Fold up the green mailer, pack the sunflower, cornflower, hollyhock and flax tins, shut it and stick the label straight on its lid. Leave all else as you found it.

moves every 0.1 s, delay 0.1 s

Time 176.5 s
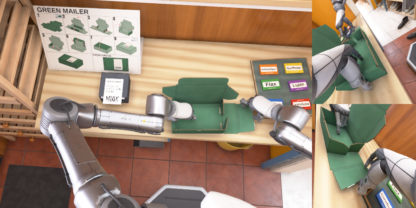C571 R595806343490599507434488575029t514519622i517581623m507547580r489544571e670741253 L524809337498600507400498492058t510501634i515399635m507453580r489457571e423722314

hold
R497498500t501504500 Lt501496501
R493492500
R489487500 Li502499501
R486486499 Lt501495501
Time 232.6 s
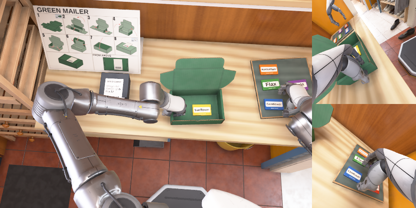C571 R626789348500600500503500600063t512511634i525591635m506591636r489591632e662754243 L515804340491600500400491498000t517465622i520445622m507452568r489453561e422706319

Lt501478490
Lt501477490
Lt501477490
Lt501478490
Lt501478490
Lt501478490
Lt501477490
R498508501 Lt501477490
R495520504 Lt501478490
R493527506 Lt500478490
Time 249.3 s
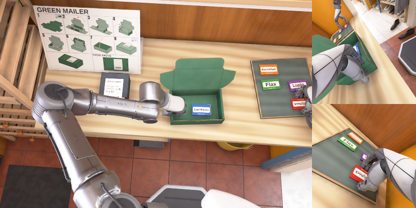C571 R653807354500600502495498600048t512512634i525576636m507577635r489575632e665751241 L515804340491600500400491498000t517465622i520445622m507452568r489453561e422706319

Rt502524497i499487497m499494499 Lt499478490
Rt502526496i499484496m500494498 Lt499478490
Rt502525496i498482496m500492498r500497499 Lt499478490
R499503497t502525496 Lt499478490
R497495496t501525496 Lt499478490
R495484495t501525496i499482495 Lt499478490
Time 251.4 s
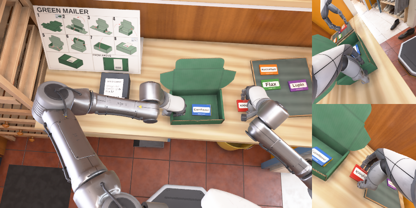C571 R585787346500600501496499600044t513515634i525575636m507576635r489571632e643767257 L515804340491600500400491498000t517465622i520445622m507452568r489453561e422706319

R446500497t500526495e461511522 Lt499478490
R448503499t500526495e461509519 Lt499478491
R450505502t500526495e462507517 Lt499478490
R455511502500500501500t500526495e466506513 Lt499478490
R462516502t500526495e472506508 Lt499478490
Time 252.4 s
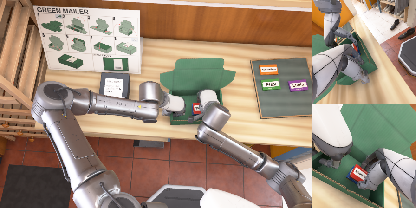C571 R545801348500600499497501600044t513515634i525575636m507575635r489571632e611775269 L514804340491600500400491498000t517465622i520445622m507452568r489453561e422706319

R501505499t500526495 Lt499478491
Rt500526495r500499500 Lt499478491
Rt500526495 L501499499t499478491
R501499499t499526495 Lt499478490
Rt499526495 Lt499478490
Rt499526495 Lt499478490
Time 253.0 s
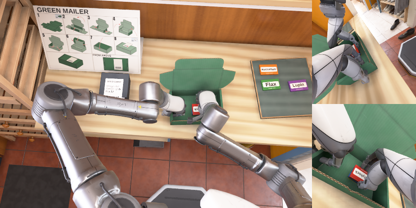C571 R544803348500600500497500600043t513515634i525574636m506574635r489572631e611776269 L514804340491600500400491498000t517465622i520445623m507452568r489453561e422706319

Rt499524496m500493499r500497499 Lt499478490
Rt499524496m500491498 Lt499478491
R502503499500500500500t499518497i499490497m500493498 Lt499478491
Rt499506499i500496499m500498499r500501500 Lt499478490
Rt500499500i500500499m500500499r500502501 Lt499478490
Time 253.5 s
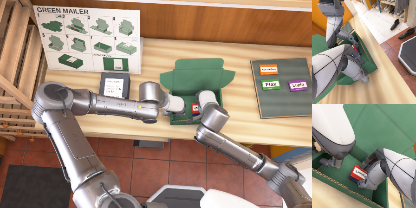C571 R544802349500600501497499600039t513518634i525572636m507575635r489569630e611776268 L514804340491600500400491498000t517465622i520445623m507452568r489453561e422706319

Ri500501500m500501500r500503501 Lt499478490
Rt500499500i500502500m500502500 Lt499478490
Rr500502500 Lt499478491
Rt500498500i500505501m500505501r500504500 Lt499478491
Rt499495500i500511501m500511501r500509500 Lt499478490
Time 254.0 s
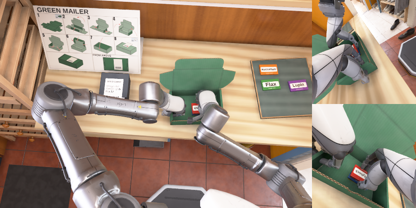C571 R544803349499600501497499600043t513515634i525572635m507576635r489572631e611776268 L514804340491600500400491498000t517465622i520445623m507452568r489453561e422706319

Rt499493499i500520500m500514500r500515500 Lt499478490
Rt499493500i500522499m500511500r500516500 Lt499478490
Rt500497500i500515499m500505500 Lt499478491
Rt500500501i500502500 Lt499478491
R501496499t500503500i500495500 Lt499478491
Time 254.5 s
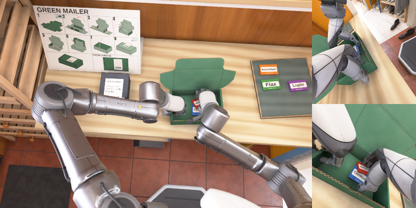C571 R544803348500600500497500600070t512508634i525597635m507590635r489591631e611776268 L515804340491600500400491498000t517465622i520445623m507452568r489453561e422706319

R504483498 Lt499478491
R509470497t500502500 Lt499478490
R518467496t500501500i500499501 Lt499478490
R528471495 Lt499478490
R539479496e528493498 Lt499478491
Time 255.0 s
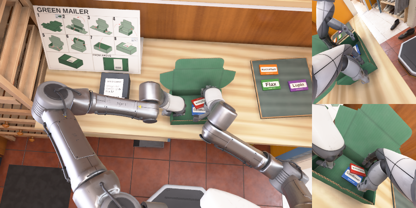C571 R550792347499600501497499600064t512511634i525592635m507591635r489591631e614775269 L514804340491600500400491498000t517465622i520445623m507452568r489453561e422706319

R546487499i500499500e534491494 Lt499478491
R549494503e535490491 Lt499478491
R549497508e534489491 Lt499478490
R548499513e532487494 Lt499478490
R547500517500499499500 Lt499478491
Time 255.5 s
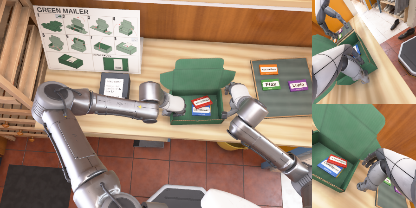C571 R574787349499600500497500600063t512511634i525590636m507591635r489591631e631770265 L515804340491600500400491498000t517465622i520445623m507452568r489453561e422706319

R547500520 Lt499478491
R546500522500499500500 Lt499478491
R546501522 Lt499478490
R546500521501499500500 Lt499478490
R546500521501499500500 Lt499478491
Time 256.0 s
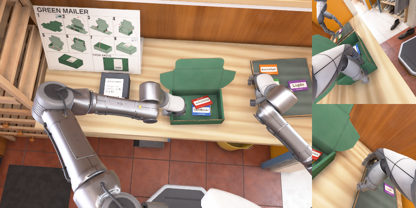C571 R600788360500600499495501600063t512511634i525590636m507591635r489591631e646762263 L515804340491600500400491498000t517465622i520445623m507452568r489453561e422706319

R546500521501499500500 Lt499478491
R546500522501499500500 Lt499478491
R543500520501499500500 Lt499478490
R526499512 Lt499478490
R509499503 Lt499478491
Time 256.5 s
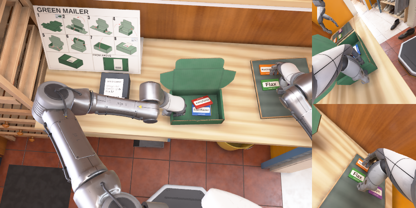C571 R623789371500600500493500600063t512511634i525590636m507591635r489591631e655753264 L515804340491600500400491498000t517465622i520445623m507452568r489453561e422706319

Lt499478491
Lt499478491
R498501499t500502500i500499500m500498500r500498500 Lt499478490
R496512502m500499500r500497500 Lt499478490
R493523505t500510500i500495500m500497500 Lt499478490
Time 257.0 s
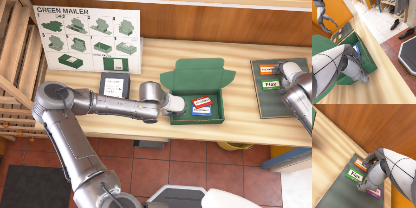C571 R624789372500600501493499600062t512511634i525590636m507590636r489590631e656753264 L515804340491600500400491498000t517465622i520445623m507452568r489453561e422706319

R491528506t500502500i500498500m500499500r500499500 Lt499478491
R492528505t500507499i500496499m500497499 Lt499478491
R494524503t499497500i500501500m500500499 Lt499478491
R497518501m500501500 Lt499478490
R498515499m500501500 Lt499478490
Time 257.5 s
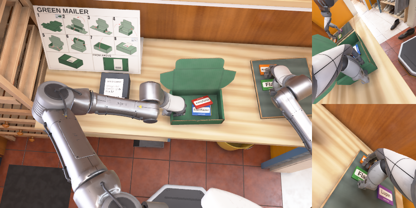C571 R621804375500600500493500600054t513517634i525587635m507587635r489589631e649758265 L515804340491600500400491498000t517465622i520445623m507452568r489453561e422706319

R499512499 Lt499478490
R500507499500499500500 Lt499478491
Lt499478491
Lt499478490
Lt499478490
Rt500502500i501499500m500499501r500498500 Lt499478490
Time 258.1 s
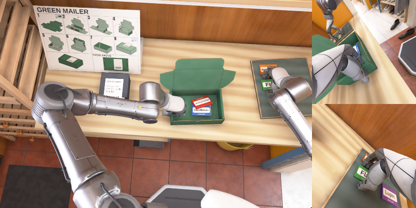C571 R620807375500600500492500600058t513514634i524587635m507588635r489589631e648759265 L515804340491600500400491498000t517465622i520445623m507452568r489453561e422706319

Rt501505500i501495500m500496501r500495500 Lt499478491
Rm500495500 Lt499478491
R500504498i500495500m500495500r500495500 Lt499478491
Ri500495500m500495500r500495500 Lt499478490
Ri500495500m500495500r500495500 Lt499478490
Rt501505500m500495500r500495500 Lt499478490
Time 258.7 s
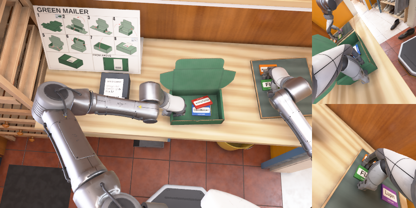C571 R620807375500600501492499600054t513514634i525584636m507584635r489582631e648759265 L515804340491600500400491498000t517465622i520445623m507452568r489453561e422706319

Ri500494500m500495500r500495500 Lt499478491
Rm500495500r500495500 Lt499478491
Rt501506500m500495500r500495500 Lt499478490
Rt500502500i499493500m500495500r500499500 Lt499478490
Rm500500499 Lt499478490
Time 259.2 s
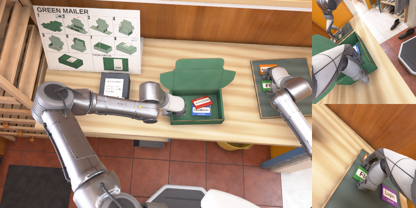C571 R620807375500600501492499600050t513514634i525584636m507578636r489576632e648759265 L515804340491600500400491498000t517465622i520445623m507452568r489453561e422706319

R500504497i500492499 Lt499478491
Ri500491499m500501500r500501500 Lt499478491
Lt499478490
Ri499493499 Lt499478490
Ri499493500 Lt499478490
Lt499478491
Lt499478491
Rt501506499i500494498m500498499r500499499 Lt499478490
Rt501516498i499490497m500495498r500497499 Lt499478490
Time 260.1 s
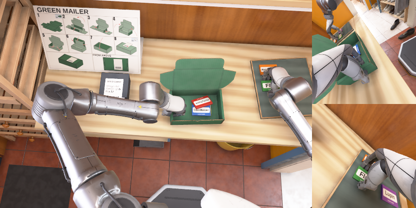C571 R620807375499600502492498600048t513514634i525579637m507579636r489577632e648760265 L515804340491600500400491498000t517465622i520445623m507452568r489453561e422706319

Rt502524496i499485496m500493498r500497499 Lt498478490
Rt502526495i498484496m500493498 Lt498478490
Rt502526495 Lt498478490
R500502498t502525495r500497500 Lt498478491
R498493497t502525495 Lt498478491
R494481496t502524495 Lt498478490
